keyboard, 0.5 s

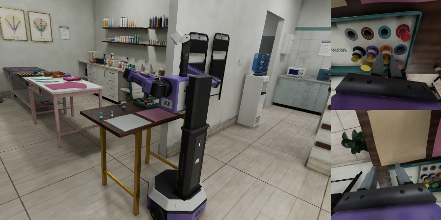R 190 396 1974, 0 100 0, -68 0 -73, 50. L -152 508 1881, -14 97 22, -85 0 -53, 17. Base. Camera 579, 2 31 95, 100 -7 0

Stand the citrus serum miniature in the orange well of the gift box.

L> f5 x4
